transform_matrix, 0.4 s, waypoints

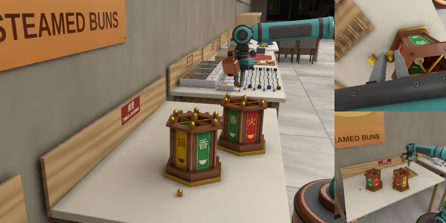R 601 81 251, 0 -1 -100, -93 37 0, 18. Camera 417 1602 580, 32 -90 -29, -94 -33 0
matrix: -0.365 -0.931 0.002 0.601 -0.931 0.365 -0.007 0.081 0.006 -0.005 -1.000 0.251; gripper: 0.018

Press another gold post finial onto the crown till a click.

matrix: -0.368 -0.930 -0.002 0.566 -0.930 0.368 -0.004 0.127 0.004 0.001 -1.000 0.247; gripper: 0.000
